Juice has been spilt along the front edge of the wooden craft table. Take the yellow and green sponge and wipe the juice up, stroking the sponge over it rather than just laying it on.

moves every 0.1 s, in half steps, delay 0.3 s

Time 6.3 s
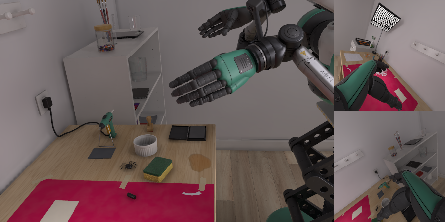C525 R539548503426547452446500584096t515488623i521606624m504606625r487607622l472604602e588578572 L509555396417544534544514589096t515512623i521394624m504394625r487393622l472396602e604587348

hold
R497502497500498500500t500505501i500495501m500495500r500495500l500497502
R490508492498494500500e510500510
R478518484498484500500i500495501m500495500r500495500l500497502e524502523
R466528475496476499500t500504500i500496500m500495500r500495500l500496502e528514524
R455540465496468499500t500505501m500499500
R448546458496464501500t500513502i500494501m500497500
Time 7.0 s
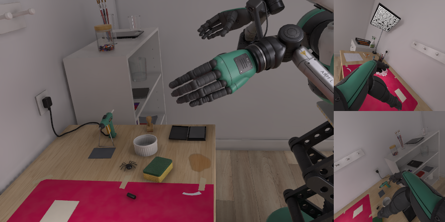C525 R537549502427546449443501582094t515492624i521601625m504602625r488602622l472602604e589578572 L509555396417544534544514589096t515512623i521394624m504394625r487393622l472396602e604587348

R442552453497462503500t500504501i500499500m500499500e522554499
R440556452497462503500t500498499i500501500m500498500e517552492
R438562450501462504500
R435566449503464505500t500496499
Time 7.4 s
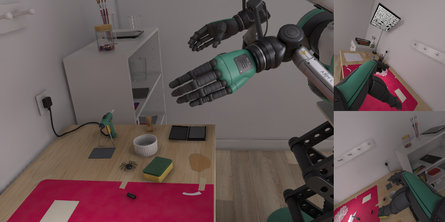C525 R528557494441545433426502567082t515501625i521596626m504599625r488598622l472598606e594583576 L509555396417544534544514589096t515512623i521394624m504394625r487393622l472396602e604587348

R437570446507468505500
R439574446511474504500
R439576448515480503500e476512464
R442580450519486502500e470508459
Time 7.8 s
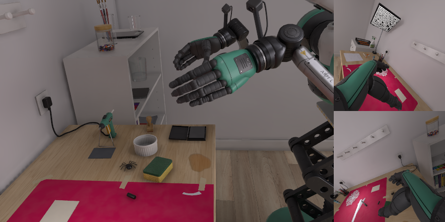C525 R515570483459545420411499545086t515497624i521597626m504598625r488598622l472598606e596592573 L509555396417544534544514589096t515512623i521394624m504394625r487393622l472396602e604587348

R446580453523494501500e465506454
R451584454527500500500e464508447
R453584455531504499500e462504441
R457584456534508496500
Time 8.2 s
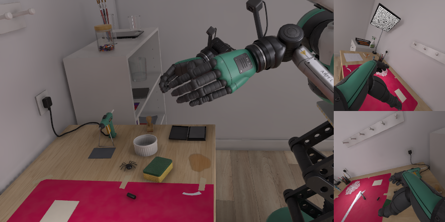C525 R503587472469554421406494532086t515496624i521597626m504598625r488598622l472598606e591595566 L509555396417544534544514589096t515512623i521394624m504394625r487393622l472396602e604587348

R463584461536512494500
R465580465535514492500
R471576470535516492500e465484428
R474574473533518491500e467478427
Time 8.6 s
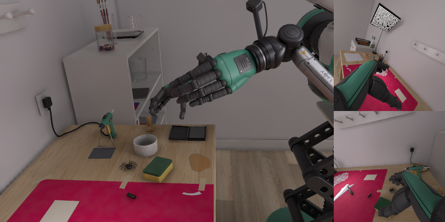C525 R494605463469570436406489534086t515496624i521597626m504598625r488598622l472598606e584596554 L509555396417544534544514589096t515512623i521394624m504394625r487393622l472396602e604587348

R477564479529516492500
R483558481525514492500
R489544488518510496500
R492530493
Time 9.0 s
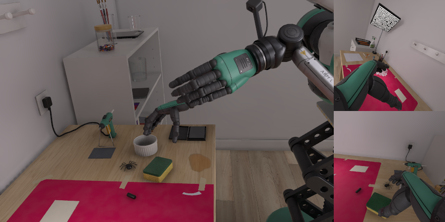C525 R488622457468585458410486541086t515496624i521597626m504598625r488598622l472598606e577594539 L509555396417544534544514589096t515512623i521394624m504394625r487393622l472396602e604587348

R497518497
R500508498
hold
hold
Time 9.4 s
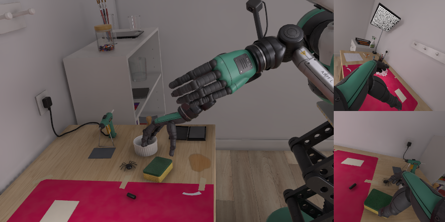C525 R485631455468589468412485544086t515496624i521597626m504598625r488598622l472598606e575594529 L509555396417544534544514589096t515512623i521394624m504394625r487393622l472396602e604587348

R500500500
R499510496
R500522490500498500500
R498536484
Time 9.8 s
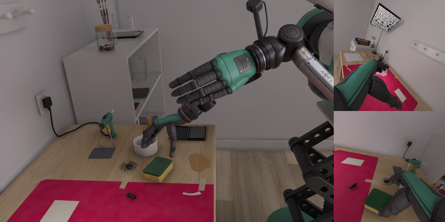C525 R485632455468589468412485544086t515496624i521597626m504598625r488598622l472598606e575594528 L509555396417544534544514589096t515512623i521394624m504394625r487393622l472396602e604587348

R497546484e503506477
R497548486e500500482
R499542494e495494489
R502530498e497494495
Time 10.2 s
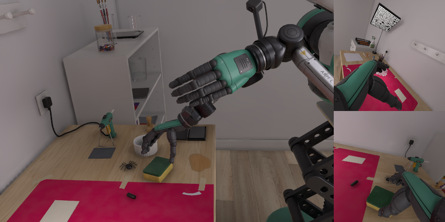C525 R485637453469589468411485543086t515496624i521597626m504598625r488598622l472598606e576596526 L509555396417544534544514589096t515512623i521394624m504394625r487393622l472396602e604587348

R500516500e497492497
hold
R500502500
hold
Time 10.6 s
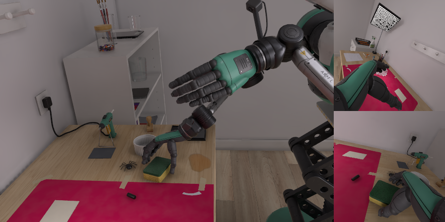C525 R485645451469589468411485543086t515496624i521597626m504598625r488598622l472598606e575595523 L509555396417544534544514589096t515512623i521394624m504394625r487393622l472396602e604587348

hold
Rt500503500i500498500m500497500r500497500l500501500
R498498500t500509500i500492500m500492500r500492500l500497502
Rt500512500i500489500m500488500r500488500l501492503
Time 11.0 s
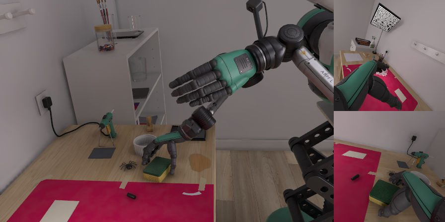C525 R485646451469589468411485543086t515496624i521597626m504598625r488598622l472598606e575594523 L509555396417544534544514589096t515512623i521394624m504394625r487393622l472396602e604587348

R498498502t500512500i500489500m500488500r500488500l501490504
R498500502t500511500i500489500m500488500r500488500l501492502
R497500503t500510500i500489500m500494500r500494500l500492501
Rt500505500i500499500m500499500r500496500l500493500
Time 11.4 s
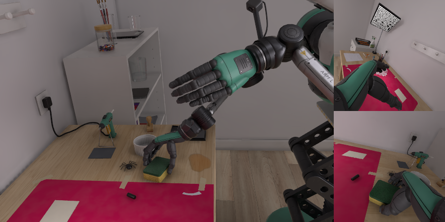C525 R484646451469589468411485543068t515506624i521588626m504588625r488588622l472593608e575594523 L509555396417544534544514589096t515512623i521394624m504394625r487393622l472396602e604587348

R498500502t500511499i500497499m500498499r500496500l500493500
R498500502t501516498i500494499m500495499l500495500
R497498503r500496500
R498486500t500514498i500493499m500494499r500495500l500497500
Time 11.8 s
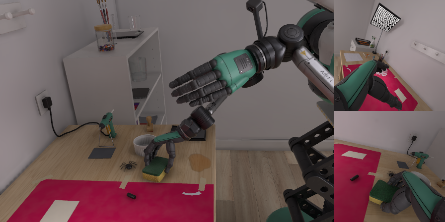C525 R484646452469589468411485543056t515511625i521582626m504582626r488581622l473583609e575594523 L509555396417544534544514589096t515512623i521394624m504394625r487393622l472396602e604587348

R502472500t500513498i500493499m500494499r500494500l500496500e490482510
R514454497500496500500i500493499m500494499r500494500l500496500e489476525
R528446496500492500500i500494500m500495500l500496500e492480537
R553458490500484498500t499508499r500495499e501492549
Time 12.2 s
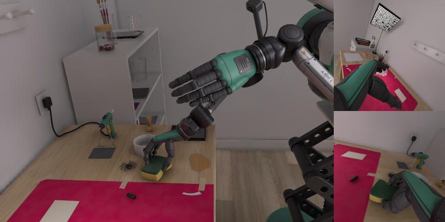C525 R483644452469589468411485543044t516519624i521578625m504579625r487578622l473578609e575594523 L509555396417544534544514589096t515512623i521394624m504394625r487393622l472396602e604587348

R575480485500478498500t499506499i500496500l500497500e506502556
R588492482500472498500t499504500i500497500r500495499e513508557
R597500483500472498500t499503500i500498500l500498500e514510554
R598504482500472498500t498503500i500499500m500498500e515508550
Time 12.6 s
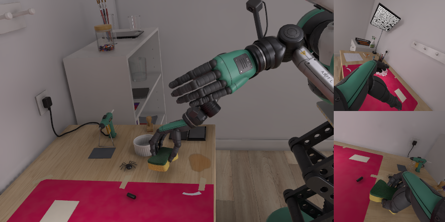C525 R491635450472589465408485536040t517521624i521575625m504575625r487574622l472574609e573590530 L509555396417544534544514589096t515512623i521394624m504394625r487393622l472396602e604587348

R594510481500472498500t499504499e515510542
R576516483500476500500t499504499i500499500e515510529
R555526488500482500500
R530526495500490498500t499505500i500499500m500499500
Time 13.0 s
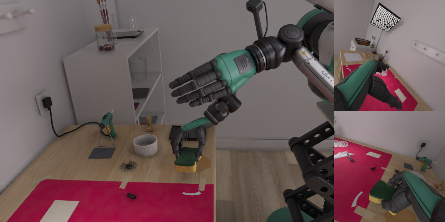C525 R511635447479589460403485518044t516517625i521576625m504575625r487572622l472572609e576592541 L509555396417544534544514589096t515512623i521394624m504394625r487393622l472396602e604587348

R512522497t499505500
R502510500
hold
hold
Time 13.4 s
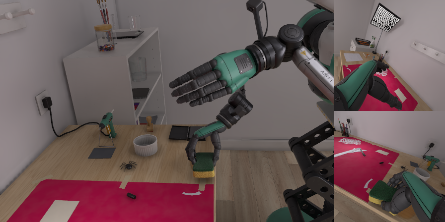C525 R521639445483589458401485507047t516514625i521576625m504575625r487572622l472572609e579595546 L509555396417544534544514589096t515512623i521394624m504394625r487393622l472396602e604587348

hold
R501510506
R503520512
R505530521
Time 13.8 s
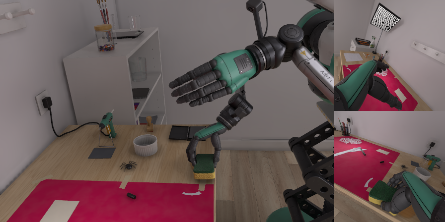C525 R521640445483589458401485507047t516514625i521576625m504575625r487572622l472572609e579595546 L509555396417544534544514589096t515512623i521394624m504394625r487393622l472396602e604587348

R505528534
R510520555e521498547
R514508573e527488564
R515504587t498508499e533484575
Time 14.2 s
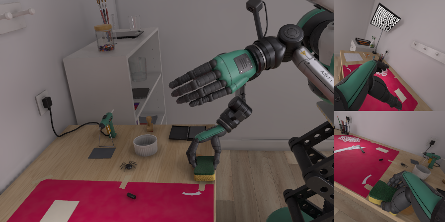C525 R521645448483589458401485507048t516514625i521576625m504575625r487572622l472572609e581597547 L509555396417544534544514589096t515512623i521394624m504394625r487393622l472396602e604587348

R514504589i500497500m500498500e539484573
R505504579
R494502563
R474502541
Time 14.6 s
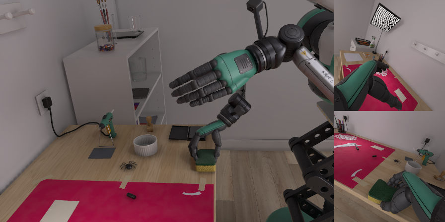C525 R524646463483589458402484507047t517514625i521577626m504576625r487572622l472572609e586595559 L509555396417544534544514589096t515512623i521394624m504394625r487393622l472396602e604587348

R458502522
R456502494t498506500i500498500
R462502469e469498464
R472502441t499506500i500499500e462504447
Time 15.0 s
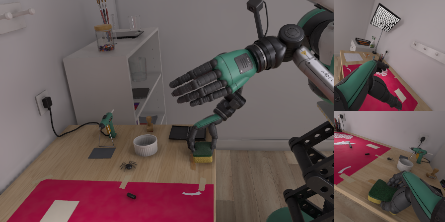C525 R521646474483589458401484507046t517514625i521576626m504575626r487572621l472572609e592593569 L509555396417544534544514589096t515512623i521394624m504394625r487393622l472396602e604587348

R481502422e461510435
R488502417
R494500426
R509502447t499506500
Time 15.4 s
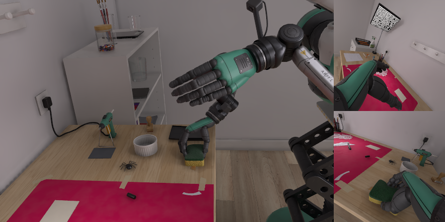C525 R514646466483589459401485507047t516514625i521576626m504575626r487571621l472572609e586592562 L509555396417544534544514589096t515512623i521394624m504394625r487393622l472396602e604587348

R523502474
R527502510t499505499
R526502541e518494543
R520502569e526486562
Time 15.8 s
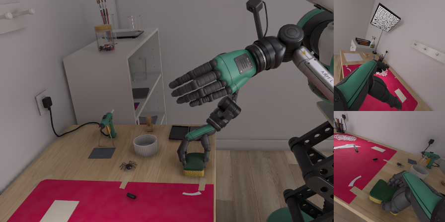C525 R514646454483590459401485507047t516514625i521577626m504575626r487572621l472572609e581595551 L509555396417544534544514589096t515512623i521394624m504394625r487393622l472396602e604587348

R516502582e536484570
R513500579t499507500e537484564
R511494567t499509499i500497499e533480554
R508474547
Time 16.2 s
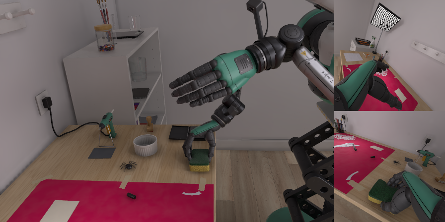C525 R519646463483589459402484507048t516513625i521577626m504575626r487572621l472572609e585594558 L509555396417544534544514589096t515512623i521394624m504394625r487393622l472396602e604587348

R505454530
R502452516
R502464510t499506499i500498500
R501482506t499506500
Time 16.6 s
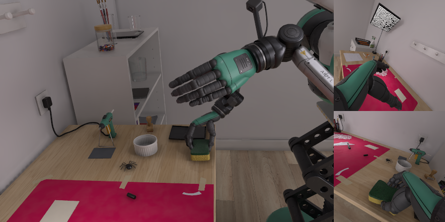C525 R521643475483589458401484507046t516515624i521576625m504575626r487572621l472572609e591590570 L509555396417544534544514589096t515512623i521394624m504394625r487393622l472396602e604587348

Rt499505500
hold
hold
R488498490500502500500
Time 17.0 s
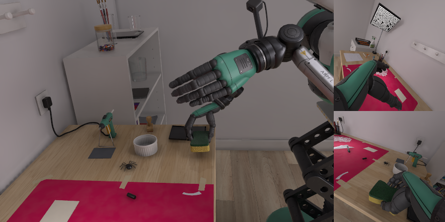C525 R521637478483589459401484507047t516514624i521577625m504575626r487572622l472572609e592587573 L509555396417544534544514589096t515512623i521394624m504394625r487393622l472396602e604587348

R473496479500508500500
R447496465500514500500e458504448
R426496451500520500500e447506426
R414494443500524502500e443508408
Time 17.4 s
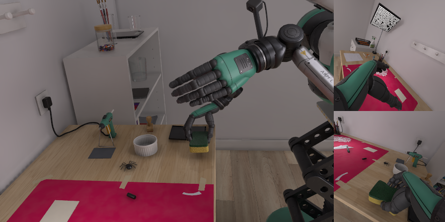C525 R519637476483589459402485508048t516514625i521576625m504575626r487572622l472572609e592587572 L509555396417544534544514589096t515512623i521394624m504394625r487393622l472396602e604587348

R409494440500526502500e446506397
R406492439500526502500e450502388
R409494440500524502500e460498384
R423510448500520502500e474502393
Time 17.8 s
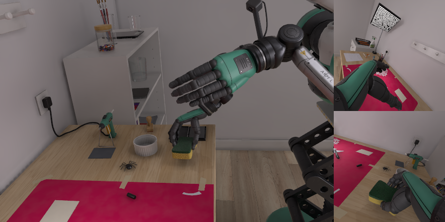C525 R504636466477589461404485522048t516514625i521576625m504575626r487572622l472572609e582588558 L509555396417544534544514589096t515512623i521394624m504394625r487393622l472396602e604587348

R440526460500514502500e487506407
R464540477e498512437
R484542491
R496536499
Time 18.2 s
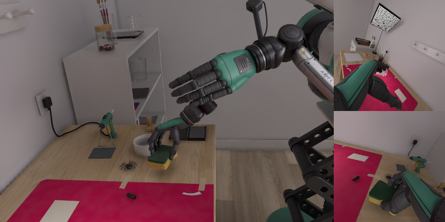C525 R487637454472590465408486537048t516514625i521576625m504575626r487572622l472572609e573588535 L509555396417544534544514589096t515512623i521394624m504394625r487393622l472396602e604587348

R498520500
hold
R500502500
hold
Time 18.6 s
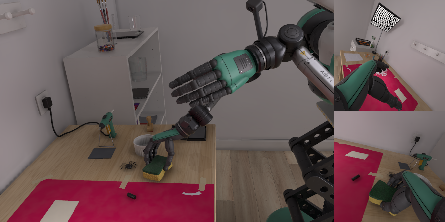C525 R483645452471590466409485538048t516514625i521576625m504575626r487572622l472572609e573591525 L509555396417544534544514589096t515512623i521394624m504394625r487393622l472396602e604587348

hold
R502500500i500499500
R504500499t499501500i500504501m500504500r500505501l500506501
R506500499t499490500i500514501m500515500r500517501l500516500
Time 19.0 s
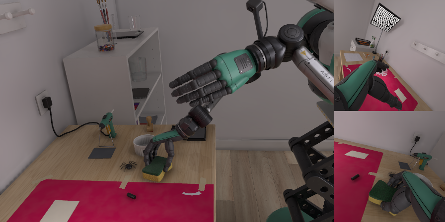C525 R483646452471589466409485538048t516514625i521576625m504575626r487572622l472572609e574591525 L509555396417544534544514589096t515512623i521394624m504394625r487393622l472396602e604587348

R506500499t499483500i500519500m500519500r501523500l499524497
R506500499t499483499i500518499m500519499r501522499l501518496
R504498499t500489499i500510499m500511499r500513499
R502488500t500496499i500503499r500505499l500504498
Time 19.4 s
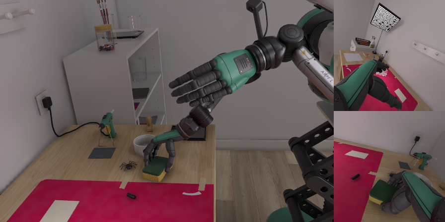C525 R484646452471589466409485538062t516508625i521586627m504584626r487583623l472583610e574592525 L509555396417544534544514589096t515512623i521394624m504394625r487393622l472396602e604587348

R500474500
R500450500t500501500
R502430502e490470519
R508414508e488462529
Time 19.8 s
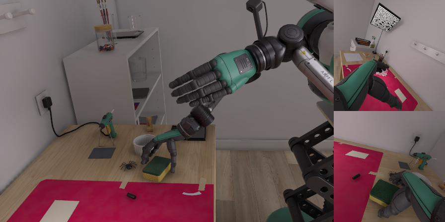C525 R484644452471589466409485538089t515495624i521598625m504599625r487599622l473596606e574592526 L509555396417544534544514589096t515512623i521394624m504394625r487393622l472396602e604587348

R515410519e493462543
R526418535500496500500e499470560
R536430549e508476574
R545446562500494498500e516482582
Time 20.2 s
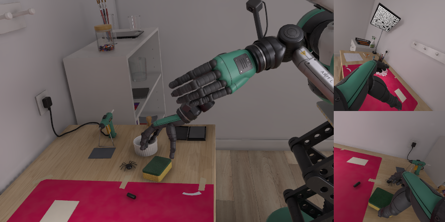C525 R485629453471589466409485538088t515495624i521598625m504599625r488599621l473595607e572586530 L509555396417544534544514589096t515512623i521394624m504394625r487393622l472396602e604587348

R549456565500494498500e523486583
R545468562e525490576
R538478553500496498500e526492562
R527486537
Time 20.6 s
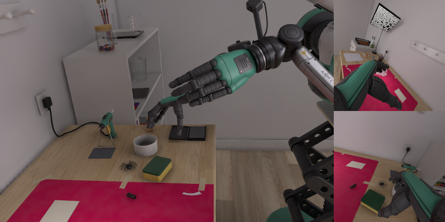C525 R493615464472589465408485536088t515495624i521598625m504599625r488599621l473595607e573581544 L509555396417544534544514589096t515512623i521394624m504394625r487393622l472396602e604587348

R517492523
R508498510502498500500
hold
R500500500500500500500
